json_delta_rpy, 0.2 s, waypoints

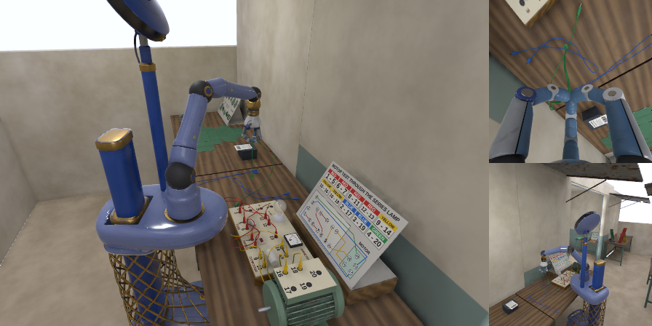R 327 453 305, 0 0 -100, -69 72 0, 0, tips 0 -9 133, 6 4 132, -5 4 133. Base. Camera 338 -886 909, -4 88 -48, 100 4 1

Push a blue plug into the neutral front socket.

{"arm": {"position": {"x": 2.0, "y": 0.1, "z": 40.0}, "rotation": {"roll": 0.0, "pitch": 0.1, "yaw": 0.5}, "thumb": {"thumb_x": 0.0, "thumb_y": 7.0, "thumb_z": -4.4}, "index": {"index_x": -8.9, "index_y": -5.3, "index_z": -7.2}, "middle": {"middle_x": 8.6, "middle_y": -6.3, "middle_z": -7.4}}, "base": {"forward": 0.0, "left": -0.3, "turn_left": 0.0}}
